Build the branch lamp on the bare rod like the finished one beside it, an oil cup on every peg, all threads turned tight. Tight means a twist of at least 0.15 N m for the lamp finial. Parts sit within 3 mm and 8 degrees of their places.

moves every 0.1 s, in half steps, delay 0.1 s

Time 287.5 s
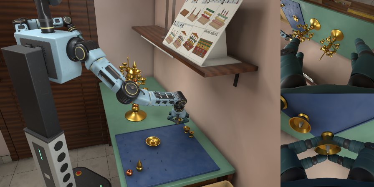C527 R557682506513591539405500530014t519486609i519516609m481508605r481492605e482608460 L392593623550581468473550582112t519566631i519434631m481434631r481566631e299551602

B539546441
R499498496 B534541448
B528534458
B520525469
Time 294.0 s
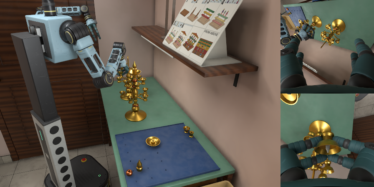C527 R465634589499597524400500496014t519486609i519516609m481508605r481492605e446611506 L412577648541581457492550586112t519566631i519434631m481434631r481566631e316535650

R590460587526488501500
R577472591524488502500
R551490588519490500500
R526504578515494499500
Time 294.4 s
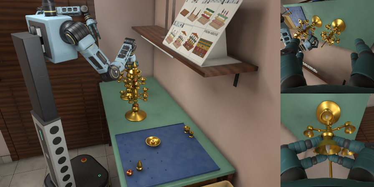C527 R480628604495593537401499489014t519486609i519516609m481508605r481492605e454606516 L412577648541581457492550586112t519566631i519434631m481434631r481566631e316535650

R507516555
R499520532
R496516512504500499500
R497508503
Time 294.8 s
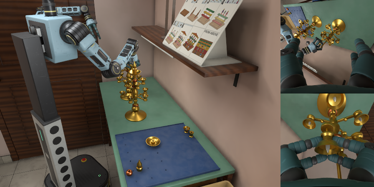C527 R481630614494591541401500487014t519486609i519516609m481508605r481492605e455603523 L412577649541581457492550586112t519566631i519434631m481434631r481566631e316535650

hold
hold
hold
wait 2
R501498496
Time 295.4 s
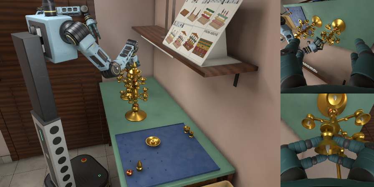C527 R481632614495591542401500487014t519486609i519516609m481508605r481492605e455603523 L412577648541581457492550586112t519566631i519434631m481434631r481566631e316535650

R502498495
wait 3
R499500496
R499502498
R499508498
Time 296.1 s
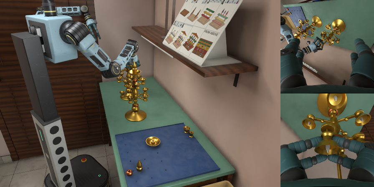C527 R481632614495591542401500487014t519486609i519516609m481508605r481492605e455603523 L412577648541581457492550586112t519566631i519434631m481434631r481566631e316535650

R501512497
R501514496
R501514496
R499512496
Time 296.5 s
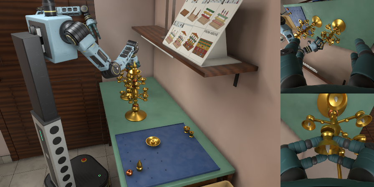C527 R482633614495591542401500487014t519486609i519516609m481508605r481492605e455603523 L412577648541581457492550586112t519566631i519434631m481434631r481566631e316535650

R499510496
hold
hold
hold
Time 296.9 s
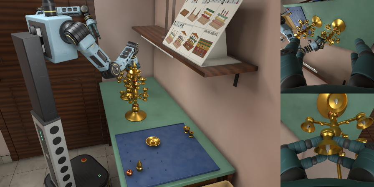C527 R481635614495591542401500487014t519486609i519516609m481508605r481492605e454604523 L412577648541581457492550586112t519566631i519434631m481434631r481566631e316535650

R496498495500508500500
R490498491500514500500e482510498
R485498488500522500500
R483500487500526500500
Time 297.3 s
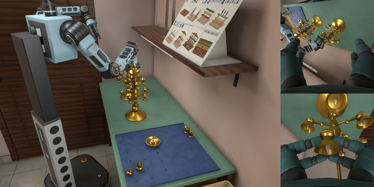C527 R481635614496591542400500490014t519486609i519516609m481508605r481492605e454604522 L412577648541581457492550586112t519566631i519434631m481434631r481566631e316535650

R479500488500530500500
R477500489500530500500
R476498492500532500500
R476500494500532500500
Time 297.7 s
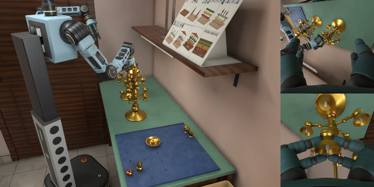C527 R478635612503591542400500507014t519486609i519516609m481508605r481492605e449607521 L412577648541581457492550586112t519566631i519434631m481434631r481566631e316535650

R477500495500532500500
R476500498500532500500
R477498500500532500500
R475498502500530500500
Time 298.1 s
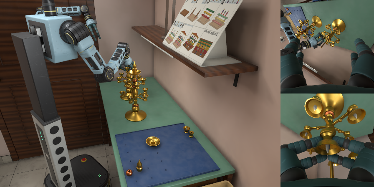C527 R474635612511591540403500526014t519486609i519516609m481508605r481492605e444609520 L412577648541581457492550586112t519566631i519434631m481434631r481566631e316535650

R478498504500530500500
R479500506500532500500
R480500509500532500500
R481500511500532500500
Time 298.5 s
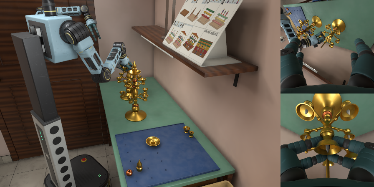C527 R470635613518591538410500543014t519486609i519516609m481508605r481492605e440610522 L412577648541581457492550586112t519566631i519434631m481434631r481566631e316535650

R481498513500532500500
R482498515502532499500
R485500516502532499500
R486500515500530500500
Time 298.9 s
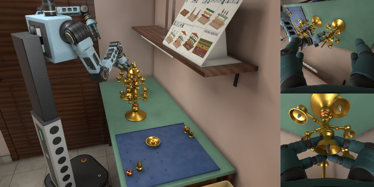C527 R468635615525591534420500559014t519486609i519516609m481508605r481492605e436610526 L412577648541581457492550586112t519566631i519434631m481434631r481566631e316535650

R488500515500528500500
R493498515500526500500
R493498515500524500500e499488526
R496498512500520500500e506488521
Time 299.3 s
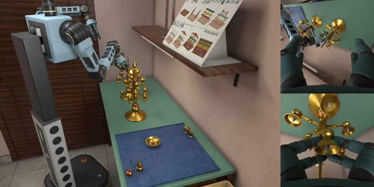C527 R466636618530591529430500571014t519486609i519516609m481508605r481492605e433608531 L412577648541581457492550586112t519566631i519434631m481434631r481566631e316535650

R498498507502514499500e507492514
hold
hold
R499500496500500500500
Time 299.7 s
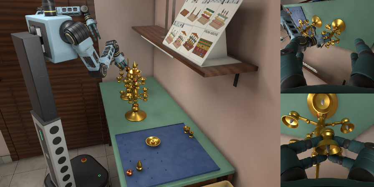C527 R465635621533591526438500579014t519486609i519516609m481508605r481492605e433607534 L412577649541581457492550586112t519566631i519434631m481434631r481566631e316535650

R499500496
Rt500503498i500494497
R501498496500502500500t500501499i500498499
R501498496500504500500t500499500i500501500m500501500r500499500
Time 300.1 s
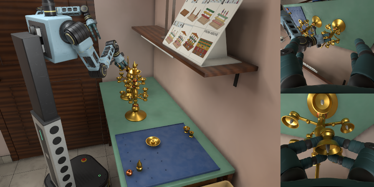C527 R465635620533591526438500579014t519486609i519516609m481508605r481492605e433607534 L412577648541581457492550586112t519566631i519434631m481434631r481566631e316535650

R501498496500506500500t500497500i500503500m500503500r500497500
R501498496500506500500t500495500i500505500m500506501r500494501
R501498496500506500500t500486503i500513503m500516505r500484505
R498498494500506500500t500488503i500511502m500516505r500484505
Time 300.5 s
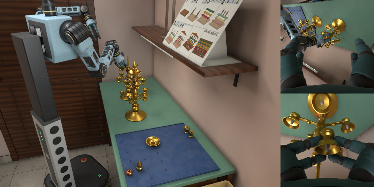C527 R465635620534591525441500581020t519482609i519518610m481510606r481490606e433607534 L412577648541581457492550586112t519566631i519434631m481434631r481566631e316535650

R484492485t500493502i500507502m500513505r500487505e502502493
R466484472i500502500e498508484
R450472461m500504502r500496502
R445466454m500502501r500498501
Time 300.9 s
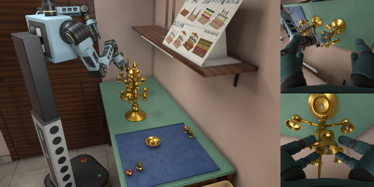C527 R463634619535591524443500582039t519472612i519528612m481525611r481475611e433608533 L412577649541581457492550586112t519566631i519434631m481434631r481566631e316535650

R456458448502494495500
R478452440507490491500
R512444426513484483500
R541436413518480479500
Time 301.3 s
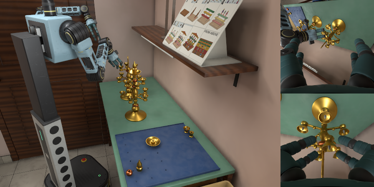C527 R455628611536589527441500581039t519472612i519527612m481527612r481473612e431611526 L411577648541581457492550586112t519566631i519434631m481434631r481566631e316535650

R566434406519478476500
R581436407520480478500
R594442413516486479500
R603448419513492483500
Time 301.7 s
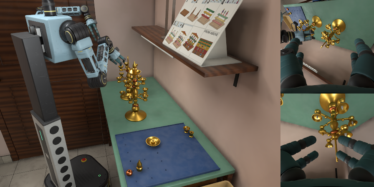C527 R462618598542582539433499574039t519472612i519527612m481527612r481473612e437613509 L412577648541581457492550586112t519566631i519434631m481434631r481566631e316535650

R606450424510496486500
R609452425509500490500
R609452425506502494500
R606450422503506497500
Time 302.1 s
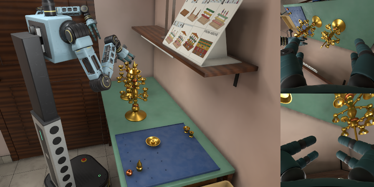C527 R482608583547574548428500570039t519472612i519527612m481527612r481473612e445611495 L412577648541581457492550586112t519566631i519434631m481434631r481566631e316535650

R599448416500508500500
R593450409496512501500
R584464402493520505500
R576484398492526507500
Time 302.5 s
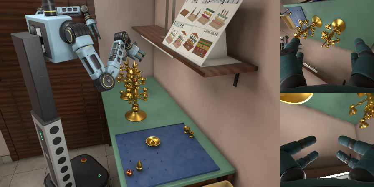C527 R500600570549573547431499572039t519472612i519527612m481527612r481473612e451607488 L412577648541581457492550586112t519566631i519434631m481434631r481566631e316535650

R572516400494534506500e492496471
R573544402495540504500e472506470
R570566405498544501500
R569576407499544498500
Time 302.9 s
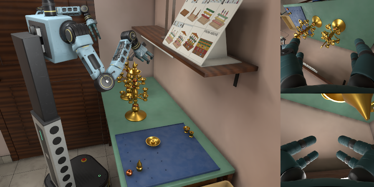C527 R511599555552576538442499581039t519472612i519527612m481527612r481473612e451606482 L412577648541581457492550586112t519566631i519434631m481434631r481566631e316535650

R567580408501542496500
R566580406500538494500
R566580404500534494500
R562578401500530494500e460506484
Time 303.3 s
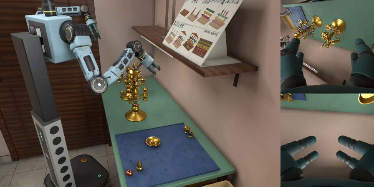C527 R525613537561576523465499594039t519472612i519527612m481527612r481473612e443607477 L412577648541581457492550586112t519566631i519434631m481434631r481566631e316535650

R562574399502526493500
R562568395501520491500
R564564394499516492500
R569564395500514494500
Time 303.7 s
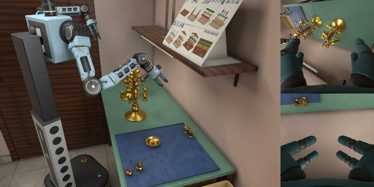C527 R536625520567573514480499598039t519472612i519527612m481527612r481473612e437607474 L412577648541581457492550586112t519566631i519434631m481434631r481566631e316535650

R572564400500510494500
R580566408500508494500
R584566425e543488508
R583564447
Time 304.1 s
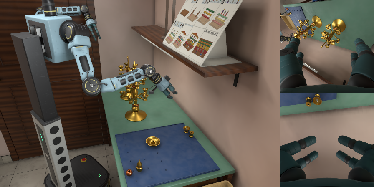C527 R549635503570571510486500599039t519472612i519527612m481527612r481473612e439605470 L412577648541581457492550586112t519566631i519434631m481434631r481566631e316535650

R570554471499502498500
R552542486
R530524496
R511512500
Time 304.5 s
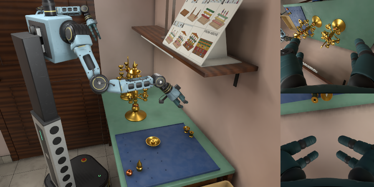C527 R562645495571570509487500599039t519472612i519527612m481527612r481473612e448603473 L412577648541581457492550586112t519566631i519434631m481434631r481566631e316535650

hold
hold
hold
hold
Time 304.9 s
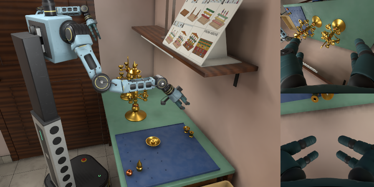C527 R564646495571569509488500599039t519472612i519527612m481527612r481473612e450603474 L412577648541581457492550586112t519566631i519434631m481434631r481566631e316535650

hold
R498500501
R496502501
hold
hold
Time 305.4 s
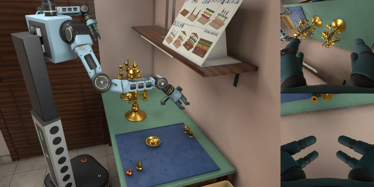C527 R564647496571570509488500599039t519472612i519527612m481527612r481473612e450603475 L412577648541581457492550586112t519566631i519434631m481434631r481566631e316535650

hold
L497500499
R498504501e501508502 L497506499e503508501
R498516501e501520502 L497518499e503520501
R497532499e501536502 L497534499e503536501
R497548499e501546502 L497548499e503548501
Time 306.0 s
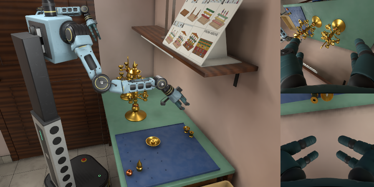C527 R564647496571570509488500599039t519472612i519527612m481527612r481473612e450604475 L412577648541581457492550586112t519566631i519434631m481434631r481566631e316536650

R499562498e501552504 L497562499e503554501
R497564499e501554504 L497564499e503556501
R497558499e501554504 L497558499e503554501
R497552499e501552502 L497552499e503552501
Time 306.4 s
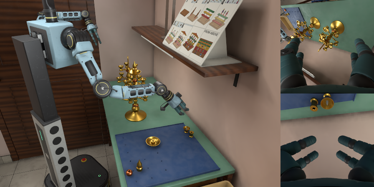C527 R564657496571570509488500599039t519472612i519527612m481527612r481473612e450612475 L412587648541581457492550586112t519566631i519434631m481434631r481566631e316544650

R497546499e500552500 L497548499e503550501
R498548501e502552499 L497548499e503552501
R498550501e503554501 L497552499e503554501
R500552500e501554502 L497552499e503554501
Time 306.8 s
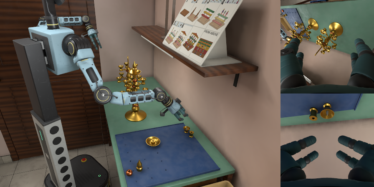C527 R564665496571570509487500599039t519472612i519527612m481527612r481473612e450621475 L412595648541581457492550586112t519566631i519434631m481434631r481566631e316553650

R499552498e501554502 L497554499e503554501
R497550499e500554500 L497550499e503552501
R497552499e500554500 L497552499e503552501
R497550499e500554500 L497550499e503552501
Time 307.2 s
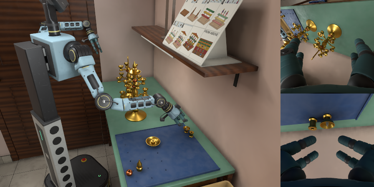C527 R564676496571570509487500599039t519472612i519527612m481527612r481473612e450631475 L412606648541581457492550586112t519566631i519434631m481434631r481566631e316563650

R497544499e502552499 L499544498e503552501
R497530499e501544497 L499532498e503542501
hold
R499504498
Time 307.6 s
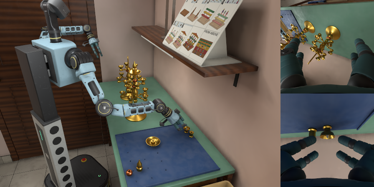C527 R564684496571570509487500599039t519472612i519527612m481527612r481473612e450639475 L412613648541581457492550586112t519566631i519434631m481434631r481566631e316571650

hold
hold
hold
R510506503i500499500
R523514505t500503499i500496499m500497499r500503499 L497500499
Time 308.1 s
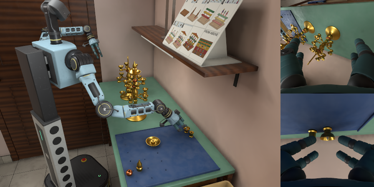C527 R564684496571570509488500599039t519472612i519527612m481527612r481473612e450641475 L412614648541581457492550586112t519566631i519434631m481434631r481566631e316572650

R536524504t500502498i500498498m500499498r500501498
R543528506t500502499i500497499m500498499r500503499
R543528506t500500499i500500499m500500499r500500499
R538524505499500498500t500501499i500498499m500498499r500502499
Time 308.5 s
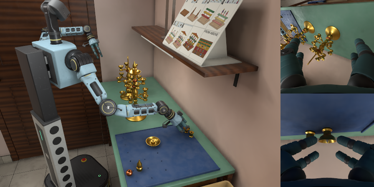C527 R569688497571570509487500599034t519475610i519525610m481525611r481475611e455639478 L412614648541581457492550586112t519566631i519434631m481434631r481566631e316572650

R531520504t500499500i500501500m500501500r500499500
R522514501i500501500m500501500r500499500
R511508500t500499500m500501500r500499500
hold
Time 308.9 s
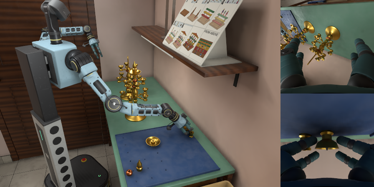C527 R575691497572569509487500599034t519475610i519524610m481525610r481475610e462636483 L412614648541581457492550586112t519566631i519434631m481434631r481566631e316572650

hold
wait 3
R500496500
hold
hold
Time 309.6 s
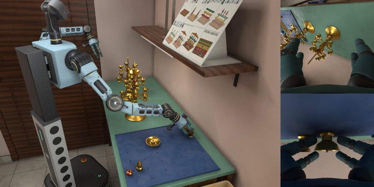C527 R576692497572569509487500599035t519474610i519525610m481526610r481475610e463636484 L412614648541581457492550586112t519566631i519434631m481434631r481566631e316572650

R497498499
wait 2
R496500499t500504499i500497499m500496499r500503499
R496500499502498499500
R496500499502496499500i500497499r500503499
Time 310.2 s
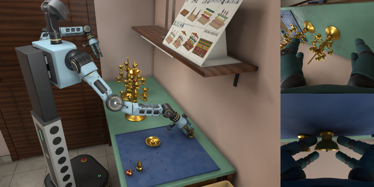C527 R576692498572569509487500599033t519476609i519525610m481524610r481475610e463636484 L412614648541581457492550586112t519566631i519434631m481434631r481566631e316572650

R496498499500496500500t500505500i500494499m500494499r500506499
R497498499500496500500t500505500
R497498499t500505500i500495500m500495500r500505500
R497498499500496500500t500505500i500495500m500495500r500505500
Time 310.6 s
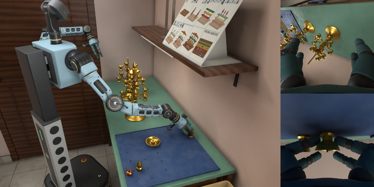C527 R576692498572569511485500599022t519481609i519519609m481519609r481481609e462636483 L412614648541581457492550586112t519566631i519434631m481434631r481566631e316572650

Rt500505500i500495500m500495500r500505500
Rt500500499i500500499m500495500r500505500
Rt500499499i500501499m500495500r500505500
Rt500501499i500498499m500499500r500501500
